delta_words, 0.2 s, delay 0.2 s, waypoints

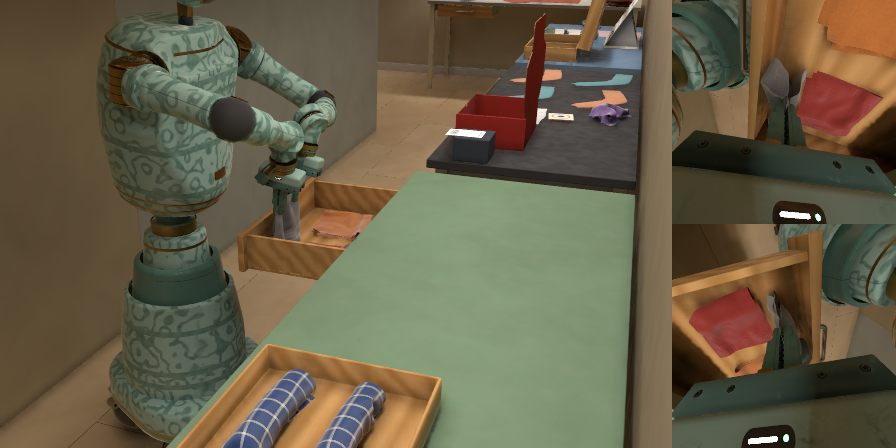R -149 696 1818, -12 96 23, -93 -19 32, 3. L -119 696 1909, -25 96 -10, 92 20 -34, 3. Base. Camera 1512, 0 38 93, 100 0 0

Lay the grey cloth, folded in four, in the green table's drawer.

R right 18 down 9 near 6 tipnear 1 tipright 1 close 1 L right 19 down 9 near 8 tipright 2 close 1 B500501500
